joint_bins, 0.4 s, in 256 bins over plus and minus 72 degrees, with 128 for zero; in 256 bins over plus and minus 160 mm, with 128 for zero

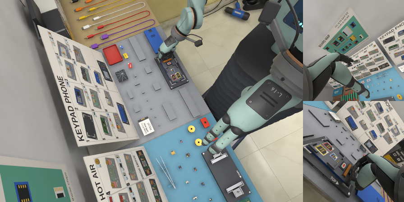R joints -32 49 -10 133 23 -70 77, 241 -357 22, 1 0 -100, 94 -34 1, 0, tips 14 34 88, 17 42 89, 5 36 57. L joints 126 38 -87 90 120 -95 108, 468 -26 463, 0 0 -100, -100 0 0, 81, tips 13 10 103, 18 -89 104, 3 -90 105. Torso joints 355. Base. Camera 614 -52 799, -23 -25 -94, -71 70 -1

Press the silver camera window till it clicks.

127 131 130 133 131 124 131 0 128 126 129 128 130 129 128 128 129 128 129 128 129 128 128 128 255 128 128 128 128 128 128 128 128 128 128 128 128 128
